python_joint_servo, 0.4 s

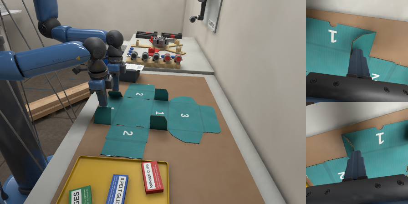R joints -29 -10 108 5 -94 33, 337 -50 96, 1 11 -99, 6 99 11, 0. L joints -14 -11 105 8 -92 11, 354 114 74, 0 -15 -99, 7 99 -15, 0. Torso joints 790. Base. Camera 530 -688 512, 1 85 -53, 100 3 5
right.servo_j([-0.507, -0.179, 1.889, 0.090, -1.644, 0.582])
right.gripper.move(0.000)
left.servo_j([-0.244, -0.199, 1.836, 0.143, -1.603, 0.185])
left.gripper.move(0.000)
torso.move(0.790)
base.move(0.000, 0.000, 0.000)

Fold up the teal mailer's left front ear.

right.servo_j([-0.495, -0.179, 1.934, 0.082, -1.706, 0.207])
right.gripper.move(0.052)
left.servo_j([-0.299, -0.084, 1.678, 0.325, -1.401, 0.207])
